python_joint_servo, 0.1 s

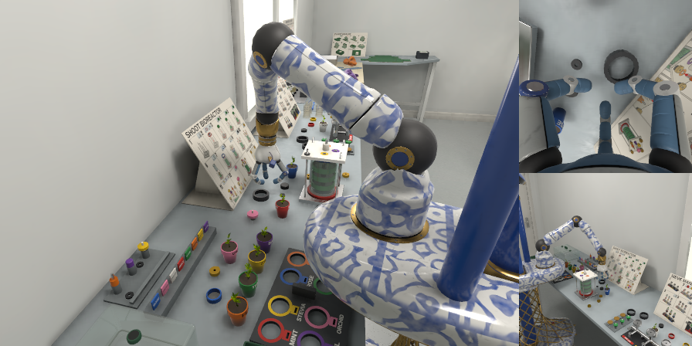R joints 3 55 -38 101 50 43 -74, 470 -241 50, 1 1 -100, 99 10 1, 34, tips 0 -30 133, 20 11 132, -20 11 133. Torso joints 592. Base. Camera 60 607 602, 40 -78 -48, -89 -45 -2
arm.servo_j([0.047, 0.958, -0.671, 1.756, 0.869, 0.750, -1.291])
arm.gripper.move(0.034)
arm.move_thumb(0.000, -0.030, 0.133)
arm.move_index(0.020, 0.011, 0.132)
arm.move_middle(-0.020, 0.011, 0.133)
torso.move(0.592)
base.move(0.000, 0.000, 0.000)

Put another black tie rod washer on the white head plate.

arm.servo_j([0.043, 0.954, -0.682, 1.780, 0.889, 0.744, -1.233])
arm.gripper.move(0.026)
arm.move_thumb(0.000, -0.024, 0.132)
arm.move_index(0.017, 0.010, 0.133)
arm.move_middle(-0.018, 0.010, 0.133)
